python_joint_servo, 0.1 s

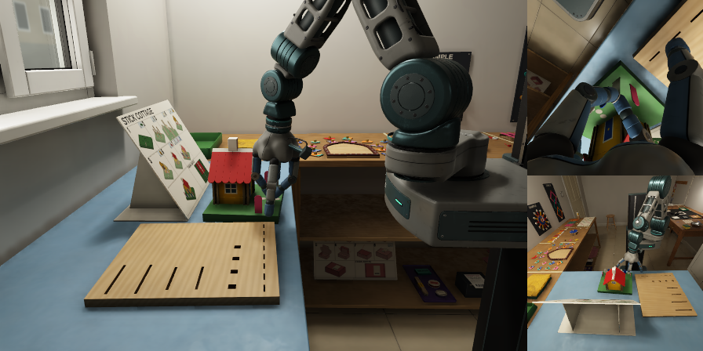R joints -53 92 22 126 2 24 -39, 424 -104 76, 9 -12 -99, 100 -3 9, 0, tips 0 -6 156, 97 0 156, 0 8 157, -98 0 155. Torso joints 578. Base. Camera 376 774 382, 8 -95 -29, -100 -8 -1
arm.servo_j([-0.920, 1.613, 0.391, 2.193, 0.043, 0.413, -0.677])
arm.gripper.move(0.000)
arm.move_thumb(0.000, -0.006, 0.156)
arm.move_index(0.097, 0.000, 0.156)
arm.move_middle(0.000, 0.008, 0.157)
arm.move_ring(-0.098, 0.000, 0.155)
torso.move(0.578)
base.move(0.000, 0.000, 0.000)

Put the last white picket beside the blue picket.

arm.servo_j([-0.918, 1.612, 0.407, 2.193, 0.042, 0.397, -0.676])
arm.move_thumb(0.000, 0.006, 0.149)
arm.move_middle(0.000, -0.012, 0.144)
